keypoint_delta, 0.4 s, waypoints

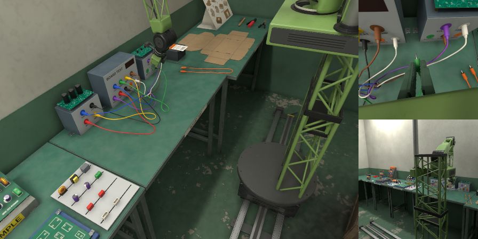R -182 670 1226, -37 85 37, 37 -23 90, 12. Base. Camera 790, -3 65 76, 100 5 0

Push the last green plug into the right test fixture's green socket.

R481524500539476576532469550 B500500500
